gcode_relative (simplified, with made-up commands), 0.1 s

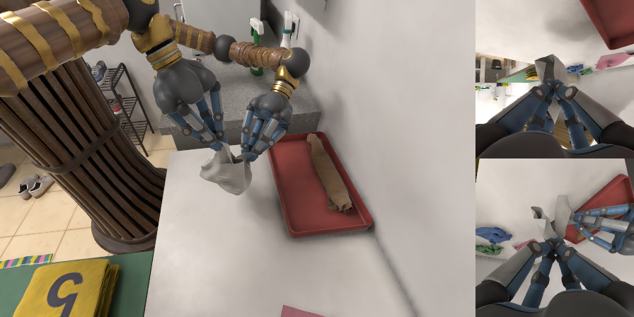R 645 -118 1080, 41 -5 -91, 85 37 37, 1, tips 0 -8 181, 10 1 183, 2 12 185, -10 0 183. L 705 -38 974, -22 -78 -58, 83 16 -53, 0, tips 0 7 182, 10 -2 184, 0 -11 182, -12 -1 182. Base. Camera 834 -444 1419, -26 62 -74, 94 33 -5

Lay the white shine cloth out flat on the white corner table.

T1 G91 G1 X-1.1 Y-4.8 Z-7.5 A0.4 B0.8 C3.1 S0.0
T2 G91 G1 X-0.5 Y2.2 Z4.2 A0.5 B-0.1 C0.7 S0.0
